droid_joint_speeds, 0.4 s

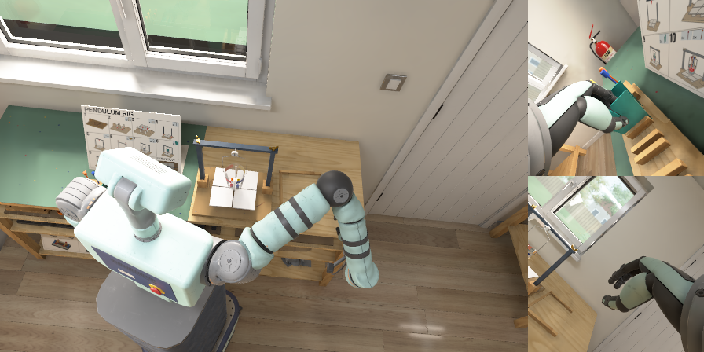R joints 115 51 139 117 -21 -144 -107, 337 -442 404, 56 31 -77, 67 38 64, 22, tips 12 22 104, 20 56 105, 5 57 105. L joints -5 13 4 96 12 -130 147, 265 465 76, -7 20 -98, 35 -91 -21, 11, tips 13 -27 104, 20 -51 106, 5 -52 106. Torso joints 411. Base. Camera -264 -364 1486, 51 16 -84, 41 -91 7

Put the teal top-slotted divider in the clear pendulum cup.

[0.00, 0.00, 0.00, 0.00, 0.00, 0.00, 0.00, 0.72, 0.000, 0.000, 0.000, 0.000, 0.000, 0.000, 0.000, 0.000, 0.000, 0.00, 0.00, 0.00, 0.00, 0.00, 0.00, 0.00, 1.00, 0.000, -0.019, 0.001, 0.000, 0.018, 0.001, 0.000, 0.018, 0.000, 0.000, 0.000, 0.000, 0.000]
